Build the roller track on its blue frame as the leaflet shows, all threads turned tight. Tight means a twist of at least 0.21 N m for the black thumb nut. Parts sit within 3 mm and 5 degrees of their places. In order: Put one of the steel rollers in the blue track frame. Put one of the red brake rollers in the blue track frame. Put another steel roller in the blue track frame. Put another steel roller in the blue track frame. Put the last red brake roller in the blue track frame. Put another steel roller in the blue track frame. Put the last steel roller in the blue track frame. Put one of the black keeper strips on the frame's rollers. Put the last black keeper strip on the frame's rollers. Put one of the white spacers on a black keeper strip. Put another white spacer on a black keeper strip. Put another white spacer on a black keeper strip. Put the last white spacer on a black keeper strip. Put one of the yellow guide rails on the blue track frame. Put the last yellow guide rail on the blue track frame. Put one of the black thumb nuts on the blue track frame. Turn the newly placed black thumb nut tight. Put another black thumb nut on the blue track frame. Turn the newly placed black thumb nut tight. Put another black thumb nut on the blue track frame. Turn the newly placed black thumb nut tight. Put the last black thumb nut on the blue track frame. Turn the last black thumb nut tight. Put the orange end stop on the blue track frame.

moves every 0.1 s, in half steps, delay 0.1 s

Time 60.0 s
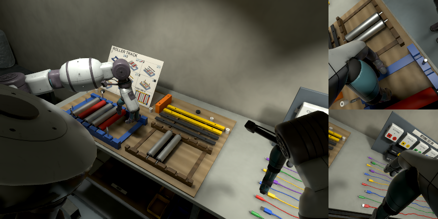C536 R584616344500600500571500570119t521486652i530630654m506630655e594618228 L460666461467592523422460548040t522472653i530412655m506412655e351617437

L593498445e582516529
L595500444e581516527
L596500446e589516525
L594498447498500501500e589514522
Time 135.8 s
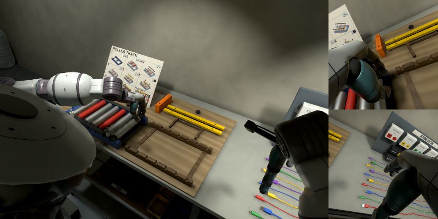C536 R584615344500600500571500570119t521486652i530630654m506630655e593618228 L480666465514599501457507410028t521467653i530418655m506418654e344622432

L613514527502504503500e618554540
L611514532502506503500e619542533
L611512535505506504500e617534526
L611510535505506504500e616528520
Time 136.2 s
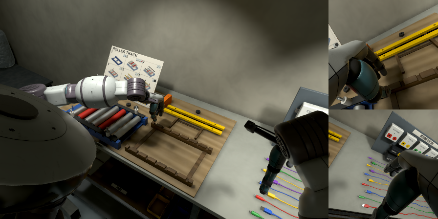C536 R584616344500600500571500570119t521486652i530630654m506630655e594618228 L503669470511599501454506412028t521467653i530418655m506418654e369632441

L610514533505504504500e616524516
L609512536505504504500e614520509
L609514536505504504500e614514505
L610512538504506502500e612506502
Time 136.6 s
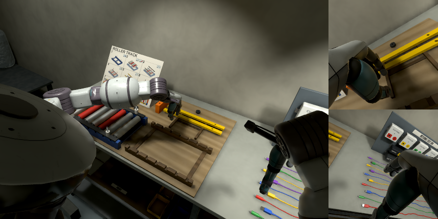C536 R584616344500600500571500570119t521486652i530630654m506630655e593618228 L525671477507600503450506413028t521467653i530418655m506418654e393637445

L605514536504506502500e609504496
L583524530504504502500e586508492
L556532521e555510491
L526528513
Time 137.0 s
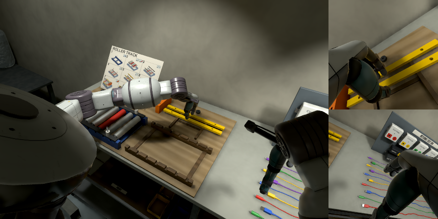C536 R584615344500600500571500570119t521486652i530630654m506630655e593618228 L547674483504600504447506415028t521466653i530418655m506418654e415638444

hold
hold
L497500499502500499500
hold
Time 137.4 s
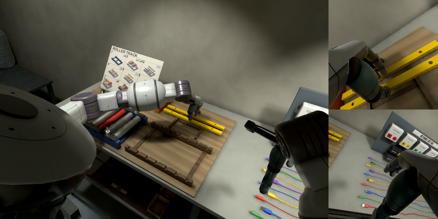C536 R584615344500600500571500570119t521486652i530630654m506630655e593618228 L550677485504600505447507415028t521467653i530418655m506418654e419639443

L500504500
L498516501
L497530499
L496536498
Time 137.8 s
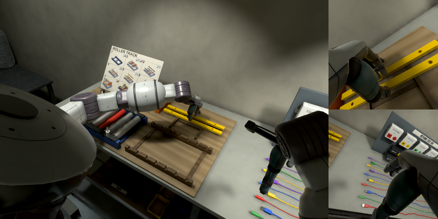C536 R584615344500600500571500570119t521486652i530630654m506630655e593618228 L550679485504600506447507416028t521466653i530418655m506418654e418640443

L499532498500502500500t500499500i500502500m500501500
L500524500t500496500i500505500m500505500
L500514500i500505500
L500508500t500496501i500506500m500498501
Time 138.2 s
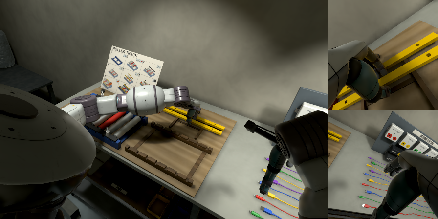C536 R584615344500600500571500570119t521486652i530630654m506630655e593618228 L549685485504600506446507416025t521465653i530419655m506420654e418643442

Lt500497501i500506500
Lt500499499i500502499m500501500
Lt501492497i500506497m500504499
Lt501486495i500510496m500506498
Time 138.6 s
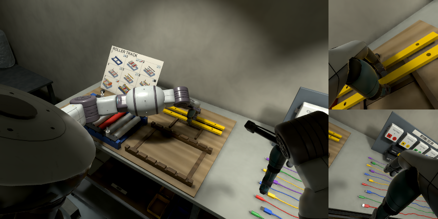C536 R584615343500600500571500570119t521486652i530630654m506630655e593618228 L549685485505600506446508416020t521463654i530423655m506421654e418643442

L500504500t502484495
L500498500i500510497
L500488500
L498458501i499511497
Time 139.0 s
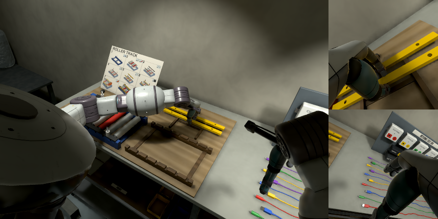C536 R584615343500600500571500570119t521486652i530630654m506630655e593618228 L549685485504600506446508416017t521461652i530424654m506423654e418643442

L492424502e497464511
L475402508e481452516
L452404517
L422428529
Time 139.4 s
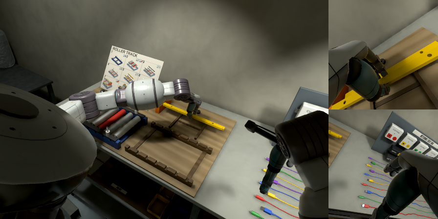C536 R584615344500600500571500570119t521486652i530630654m506630655e593618228 L548672485504600506446507416017t521461652i530424654m506423654e416637444

L403454536
L390478541e404482505
L390488541e399482501
L389492540e399482497
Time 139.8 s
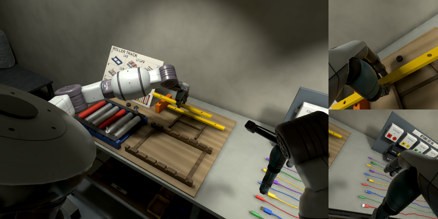C536 R584615344500600500571500570119t521486652i530630654m506630655e593618228 L529662492504600506446507416017t521461652i529424654m506423654e400633446

L388492535e400484491
L385492533e397480486
L383494527
L382492520
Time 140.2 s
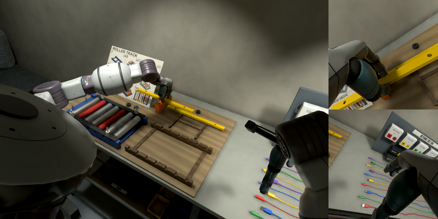C536 R584615344500600500571500570119t521486652i530630654m506630655e593618228 L507660500504600506446507416017t521461652i529424654m506423654e379629445

L382492516
L383492510
L383492506
L382492504
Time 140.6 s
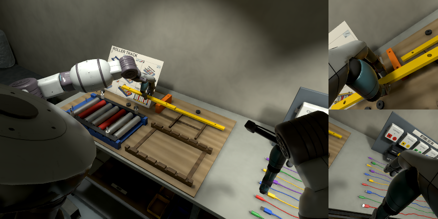C536 R584615344500600500571500570119t521486652i530630654m506630655e593618228 L482659503504600506446507416017t521461652i529424654m506423654e357624439

L380494501
L382492500
L385494498
L408508498
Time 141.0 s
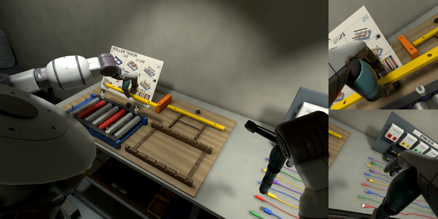C536 R584615344500600500571500570119t521486652i530630654m506630655e593618228 L458657504504600506446507416017t521461652i529424654m506423654e337615429

L434520499
L469520499
L489510502
L501502502
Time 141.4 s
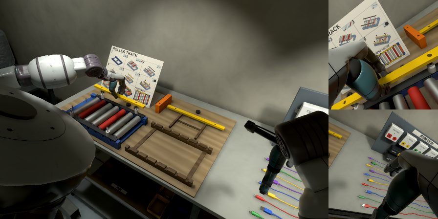C536 R584615343500600500571500570119t521486652i530630654m506630655e593618228 L443660503504600506446507416017t521461652i529424654m506423654e326608421

hold
hold
hold
L500502500500498500500
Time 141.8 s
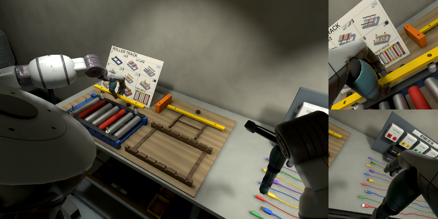C536 R584615344500600500571500570119t521486652i530630654m506630655e593618228 L444660503504600506446507416017t521461652i529424654m506423654e326608421

L500506500502498499500
L502514499502498499500
L500516500
L500512500
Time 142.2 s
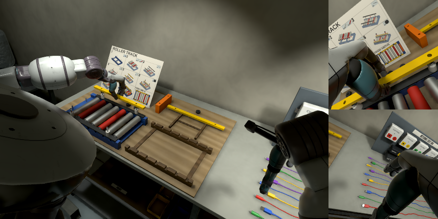C536 R584615344500600500571500570119t521486652i530630654m506630655e593618228 L444662503505600506447508415017t521461652i529424654m506423654e326608421

hold
hold
hold
L499516498
L499532498499500498500t501489497i500508497m500503499
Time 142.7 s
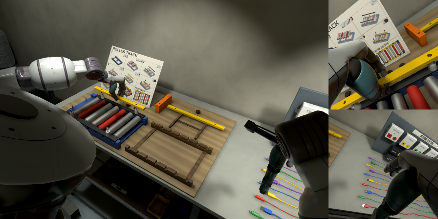C536 R584615344500600500571500570119t521486652i530630654m506630655e593618228 L444663504505600506447508415017t521461652i529424654m506423654e326608421

L500532500t500496499i500503499m500501500
L498518501t500501500i500499500m500499500
hold
Lt500501500i500499500m500499500
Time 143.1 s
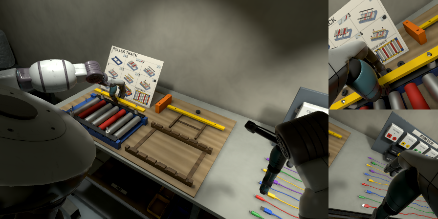C536 R584615343500600500571500570119t521486652i530630654m506630655e593618228 L443668503505600506447508415020t521462652i530422655m506422654e326608421

L501500502t500501500m500499500
L502490499t500503500i500497500m500497500
L504462500
L515440503m500499500
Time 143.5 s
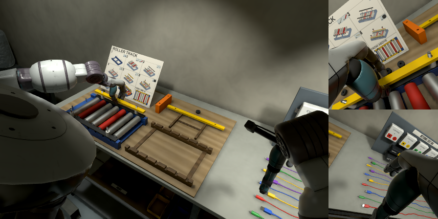C536 R584615344500600500571500570119t521486652i530630654m506630655e593618228 L444667503505600506447508415024t521464652i530421655m506420654e326608421

L548448514i500498500m500499500
L580474522i500498500e569542550
L604500527499502503500t500501501e591550560
L608508527499500503500m500499501
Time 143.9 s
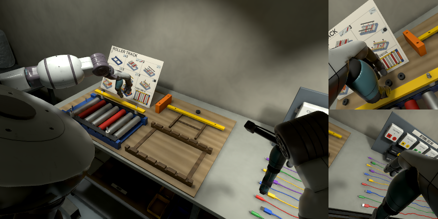C536 R584615343500600500571500570119t521486652i530630654m506630655e593618228 L455658506506600506447508415027t521466652i530418655m506419654e333613426

L610514517
L609512508500500500500t501500500
L610512498
L610514489501500502500
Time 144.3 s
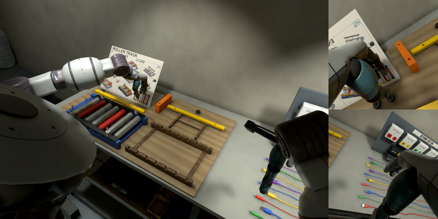C536 R584615344500600500571500570119t521486652i530630654m506630655e593618228 L477661510505600504447506415029t521467653i530418655m506418655e353622437

L609514485e593524529
L609516480500500500500
L606512480500500500500
L608514479
